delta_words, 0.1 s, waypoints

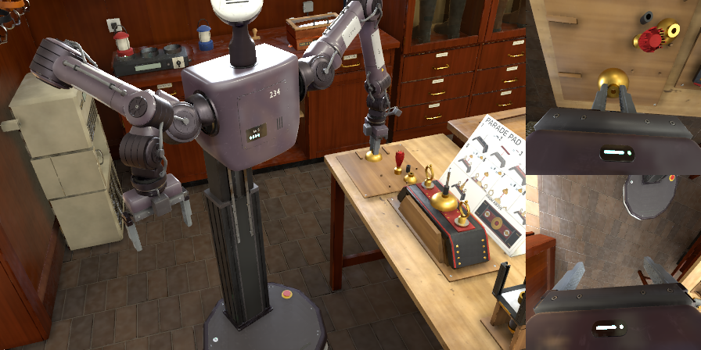R -265 653 754, 0 100 0, 81 0 59, 110. L 364 964 1529, 0 100 0, 22 0 -97, 21. Base. Camera 1061, -4 57 82, 100 7 0

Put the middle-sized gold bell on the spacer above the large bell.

R near 1 tipaway 0 L right 10 up 30 near 30 close 21 B500500500
